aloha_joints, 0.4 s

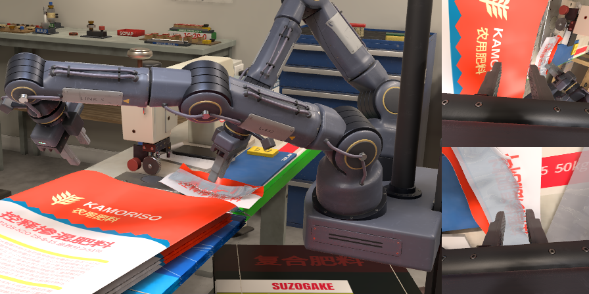R joints -35 49 16 108 -68 47 -77, 402 81 57, 38 -1 -92, 5 100 1, 30. L joints 38 56 25 20 0 115 -22, 545 450 198, 1 -67 -75, 0 -75 67, 40. Torso joints 429. Base. Camera -225 1556 586, 37 -89 -28, -92 -39 2
[0.665, 0.978, 0.432, 0.345, -0.003, 2.005, -0.386, 0.36, -0.615, 0.853, 0.282, 1.881, -1.179, 0.814, -1.343, 0.27, 0.429, 0.000, 0.000, 0.000]

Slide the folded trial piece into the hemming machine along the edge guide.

[0.665, 0.978, 0.432, 0.345, -0.003, 2.005, -0.386, 0.36, -0.596, 0.855, 0.315, 1.787, -0.978, 0.929, -1.283, 0.27, 0.429, 0.000, 0.000, 0.000]
